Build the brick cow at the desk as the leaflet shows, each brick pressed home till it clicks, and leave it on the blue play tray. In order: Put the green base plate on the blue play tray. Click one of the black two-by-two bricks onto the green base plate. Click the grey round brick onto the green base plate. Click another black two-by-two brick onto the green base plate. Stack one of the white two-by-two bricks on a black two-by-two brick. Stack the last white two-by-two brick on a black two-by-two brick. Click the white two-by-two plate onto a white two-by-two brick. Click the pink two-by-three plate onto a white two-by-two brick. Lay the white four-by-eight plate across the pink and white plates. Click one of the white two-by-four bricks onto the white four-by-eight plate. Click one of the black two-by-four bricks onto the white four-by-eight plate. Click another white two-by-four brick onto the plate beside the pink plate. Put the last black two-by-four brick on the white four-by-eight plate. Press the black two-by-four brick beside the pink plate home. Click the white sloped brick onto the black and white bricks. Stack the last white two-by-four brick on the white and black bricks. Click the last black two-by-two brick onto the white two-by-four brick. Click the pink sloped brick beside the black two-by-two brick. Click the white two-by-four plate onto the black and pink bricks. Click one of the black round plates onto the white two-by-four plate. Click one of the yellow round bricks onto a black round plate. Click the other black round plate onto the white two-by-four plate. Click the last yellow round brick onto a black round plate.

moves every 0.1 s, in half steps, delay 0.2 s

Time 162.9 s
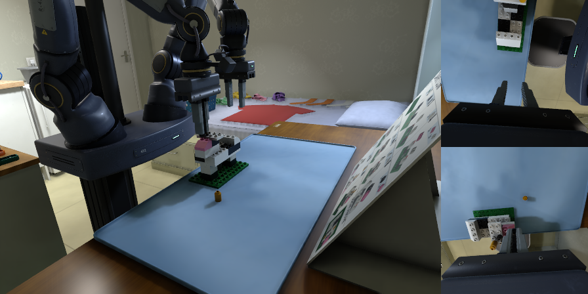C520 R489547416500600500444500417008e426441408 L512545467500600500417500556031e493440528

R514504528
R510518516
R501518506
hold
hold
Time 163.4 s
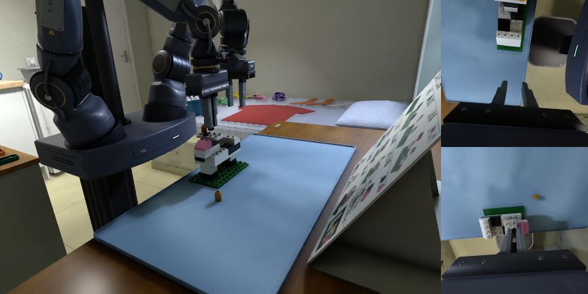C520 R493547423500600500444500417008e431442411 L512545467500600500417500556031e493440528

hold
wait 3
R498500498
hold
hold
hold
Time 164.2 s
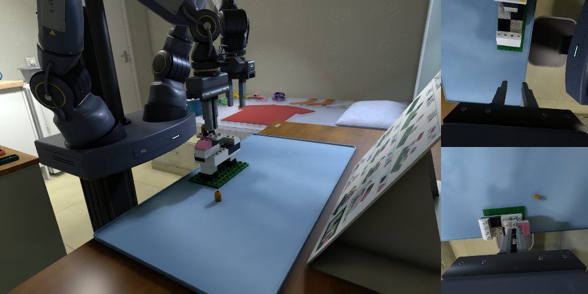C520 R493548423500600500444500417008e432442411 L512545467500600500417500556031e493440528

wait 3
R497504503
R495508503
R495508503
R498504500
R496502501
R494502501
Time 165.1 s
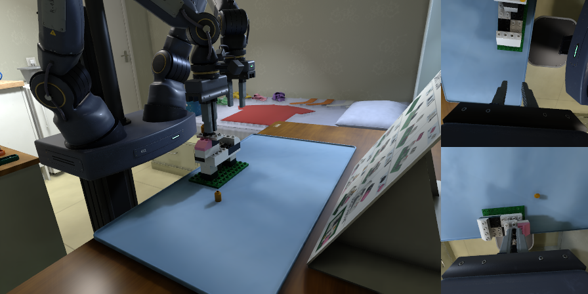C520 R493550424500600500444500417008e432443411 L512545467500600500417500556031e493440528

R497502503
hold
R500500500
R498502498
R498504498
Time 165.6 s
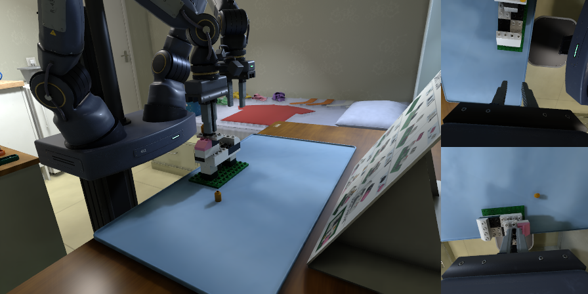C520 R492550424500600500444500417008e433443411 L512545467500600500417500556031e493440528

R498508500
R498510500
R498510500
R498510500
hold
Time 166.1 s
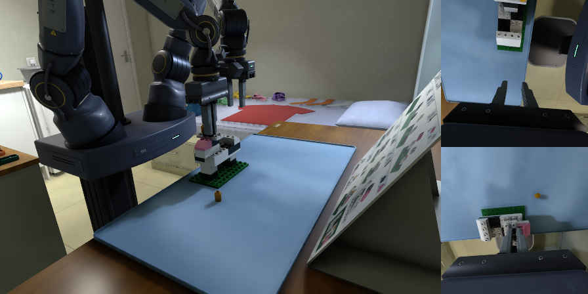C520 R492551424500600500444500417008e433443411 L512545467500600500417500556031e493440528

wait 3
R498504500500500500510
R498500500500500500509
hold
L496498501
R498498500
R498496498
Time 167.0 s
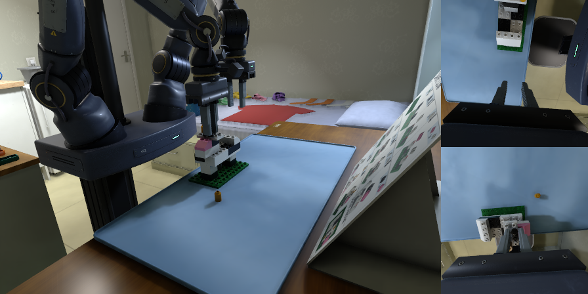C520 R493551424500600500444500417017e433443411 L512545467500600500417500556031e493441528

R499484494500498500500
R499476488500496500513
R501478477500494500500
R501488469500490500500
R502494463500488500500
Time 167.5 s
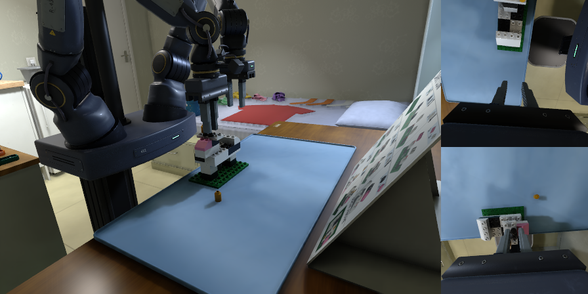C520 R493549422500600500445500416017e431442410 L511545467500600500417500556031e493440528

R501498459500488500500
R502504463500490500500
R501512467500492500500
R500530469500490500500
R501548467500490500500
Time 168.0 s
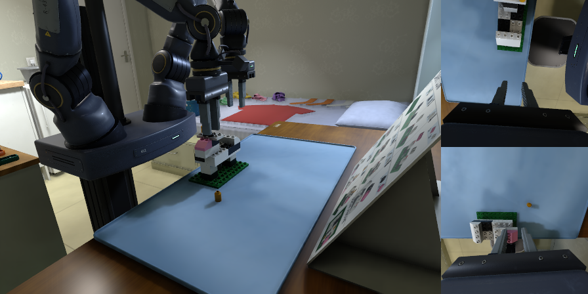C520 R493547414500600500452500412030e430443406 L511545467500600500417500556031e493440528

R502568463500490500500
R503582456500488500500
R501582457500488498500
R500574463500488498500
R500554473498492498500
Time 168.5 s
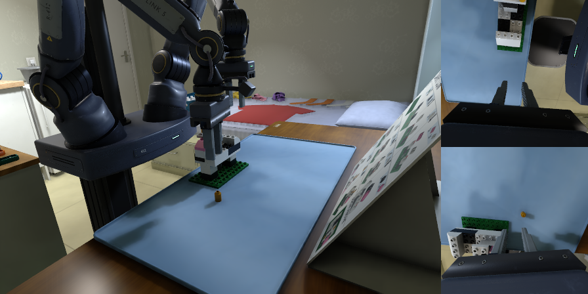C520 R494559405499600500460500408030e437450401 L511545467500600500417500556031e493440528

R500538482498494500500
R500520490
hold
hold
hold
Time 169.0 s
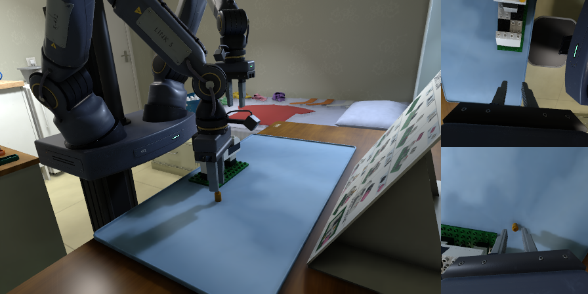C520 R495575397500600500468500405030e444457396 L511545467500600500417500556031e493440528

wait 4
R500510500
R500520498
R500526498
R500522500
R498516500
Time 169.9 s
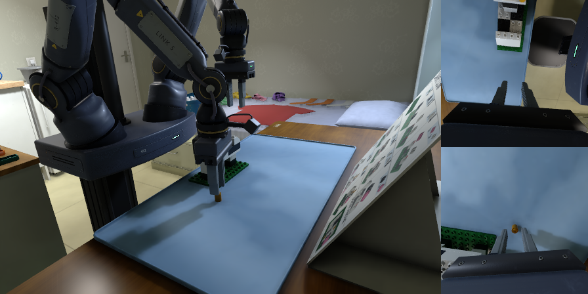C520 R495577397500600500468500405030e446458396 L511545467500600500417500556031e493440528

R498510500
hold
hold
R498498500500500500470
hold
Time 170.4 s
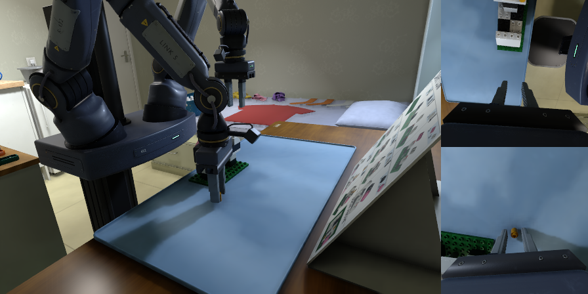C520 R495581397500600500468500405030e448460395 L511545467500600500417500556031e493440528

hold
hold
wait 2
R500496502
R498482502
R499466504
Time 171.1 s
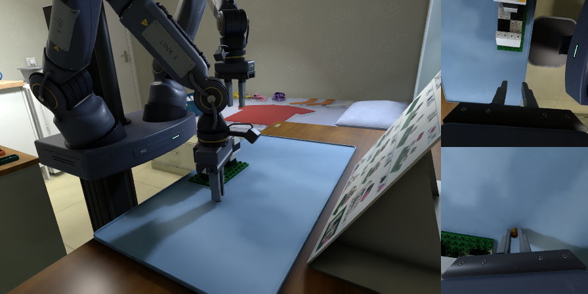C520 R495581397500600500468500405015e448460395 L511545467500600500417500556031e493440528

R500458508500502498500 L498498500
R501456514500504500500
R500450520500506500500
R502438528500508500500
R502422538500510500500
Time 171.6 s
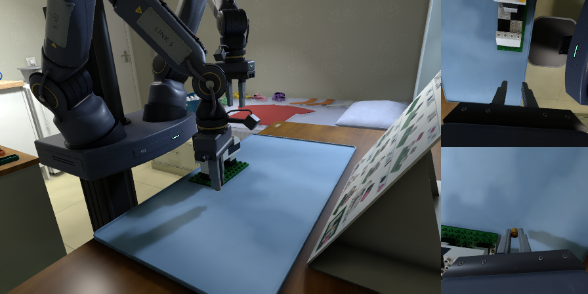C520 R495574398500600500467500406015e444456397 L511545467500600500417500556031e493440528

R502412549500512500500
R503414551500512500500
R501430545502512502500
R505450540502512502500
R504468536500510500500
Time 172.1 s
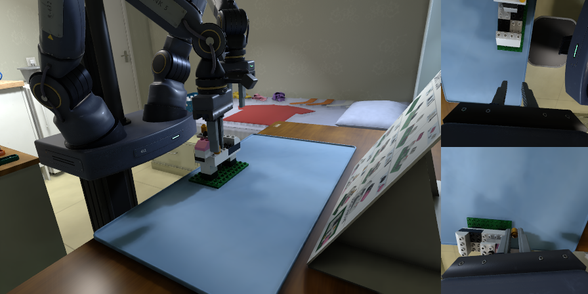C520 R496556407500600499459500409015e435446404 L511545467500600500417500556031e493440528

R502482536500510500500
R502486536500510500500
R502492538500510500500
R503496540500510500500
R501510535500508500500
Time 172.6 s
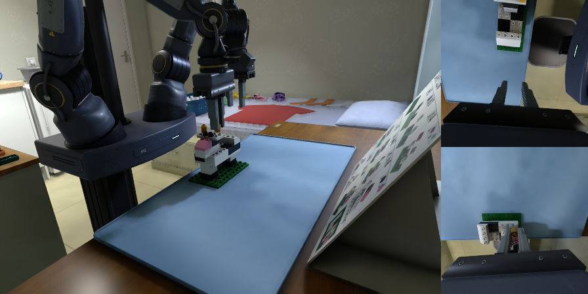C520 R497546418500600500449500414015e433443409 L511545467500600500417500556031e493440528

R501520522500506498500
R498516511
hold
hold
hold
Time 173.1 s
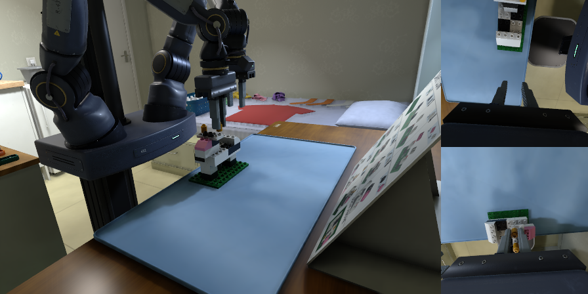C520 R498548425500600500444500417015e436444413 L512545467500600500417500556031e493440528

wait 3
R500506500
R500510498
R500510498
R500504498
R496502501
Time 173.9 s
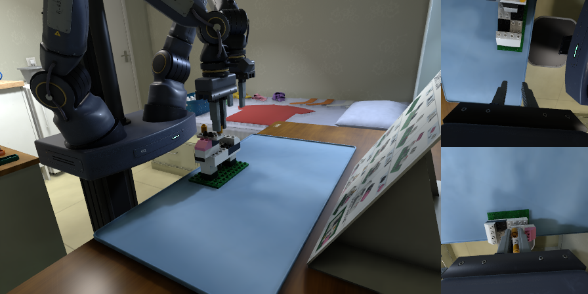C520 R498550425500600500444500417015e436444413 L512545467500600500417500556031e493440528

R495502503
R497502503
hold
R498500500
R498500498
R498504498
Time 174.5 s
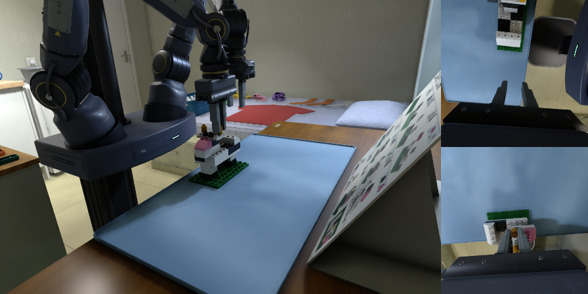C520 R498550425500600500444500417015e437444413 L511545467500600500417500556031e493440528

R498508500
R498510500
R498508500
R498508500
hold
hold
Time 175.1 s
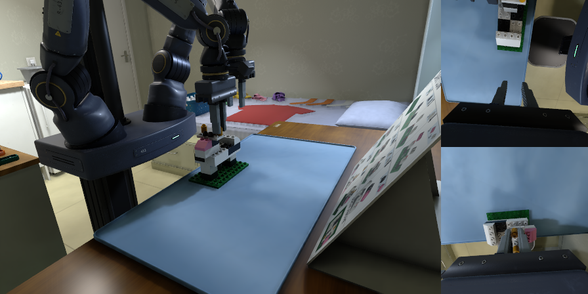C520 R498551425500600500444500417015e437444413 L511545467500600500417500556031e493440528

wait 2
R498504500500500500510
R498500500500500500508
hold
R498498500
hold
R498496500
R498482500
R495466497
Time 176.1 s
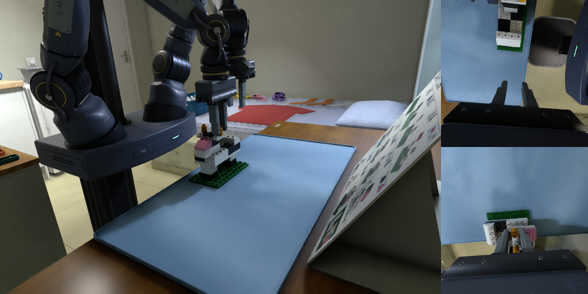C520 R498551425500600500444500417023e437444413 L512545467500600500417500556031e493440528

R488464484
R478470472500500500508
R472484463
R468494458
R461500443
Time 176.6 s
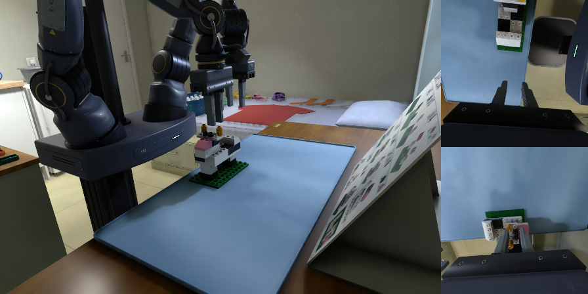C520 R495544421500600500444500417023e432442411 L511545467500600500417500556031e493440528

R449502425
R443502418
R445502424
R456500440
R470500457
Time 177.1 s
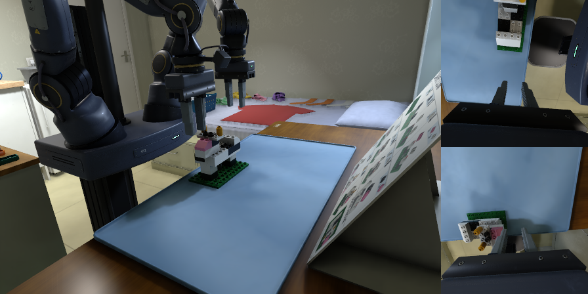C520 R484544404500600500444500417031e421440406 L511545467500600500417500556031e493440528

R483500479
hold
hold
hold
hold
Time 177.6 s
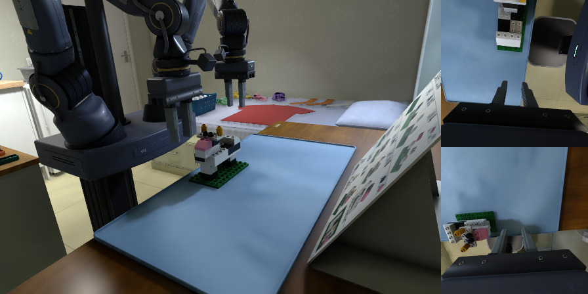C520 R478545396500600500444500417031e415440404 L511545467500600500417500556031e493440528

hold
hold
hold
hold
hold
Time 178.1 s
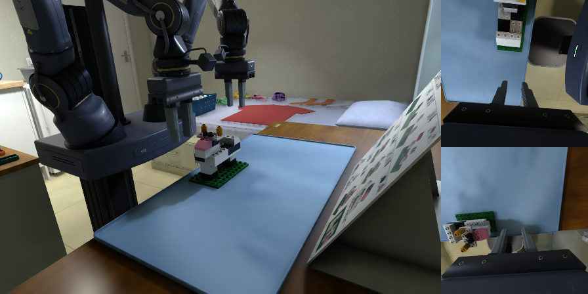C520 R478545396500600500444500417031e415440404 L511545467500600500417500556031e493440528

hold
hold
hold
hold
hold
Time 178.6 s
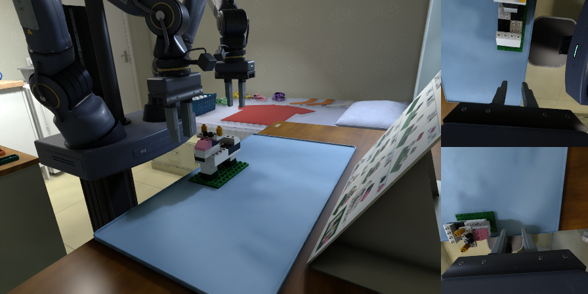C520 R478545396500600500444500417031e415440404 L511545467500600500417500556031e493440528

done
